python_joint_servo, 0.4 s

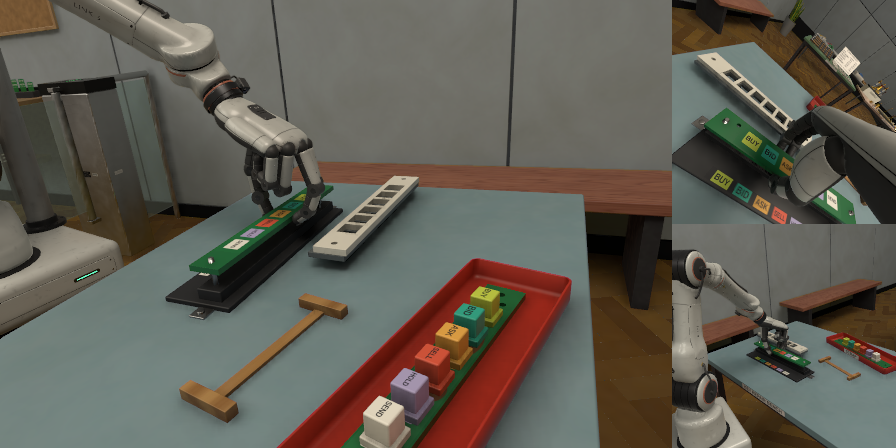R joints -41 5 121 -52 34 53, 507 312 907, 1 -7 -100, 98 21 0, 43, tips 21 34 176, 34 98 178, 9 98 178, -14 61 79, -31 59 72. Torso joints 438. Base. Camera 1041 -253 1182, -56 74 -37, 82 57 -9
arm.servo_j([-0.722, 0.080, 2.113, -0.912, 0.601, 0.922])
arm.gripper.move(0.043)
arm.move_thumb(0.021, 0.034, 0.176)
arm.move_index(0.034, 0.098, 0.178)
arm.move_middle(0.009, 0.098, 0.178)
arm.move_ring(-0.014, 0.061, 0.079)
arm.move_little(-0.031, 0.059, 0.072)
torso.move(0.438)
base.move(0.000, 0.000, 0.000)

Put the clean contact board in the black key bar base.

arm.servo_j([-0.720, 0.082, 2.117, -0.917, 0.595, 0.929])
arm.gripper.move(0.029)
arm.move_thumb(0.023, 0.057, 0.170)
arm.move_index(0.033, 0.089, 0.175)
arm.move_middle(0.008, 0.085, 0.173)
arm.move_ring(-0.015, 0.060, 0.080)
